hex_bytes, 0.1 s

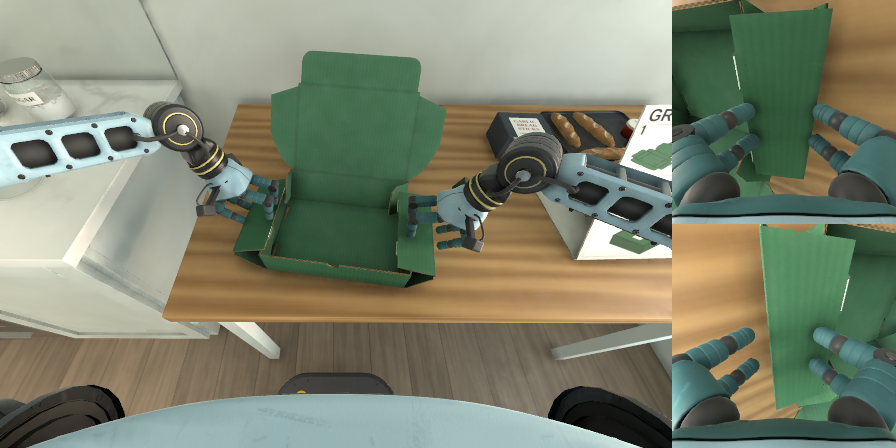R 176 456 286, -39 92 6, -91 -39 14, 54, tips 19 -35 118, 19 35 118, -19 35 117, -19 -35 117. L -159 454 335, 38 92 -5, -91 39 13, 54, tips 19 35 117, 19 -35 118, -19 -35 118, -19 35 118. Base. Head 0 56. Camera 517, 0 83 56, 100 0 0

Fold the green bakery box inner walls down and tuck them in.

7FB7FE8028008008008828008008008008008008008008008008008007F58007948217FE80284C800800800800800800800800800800800800800800800800800
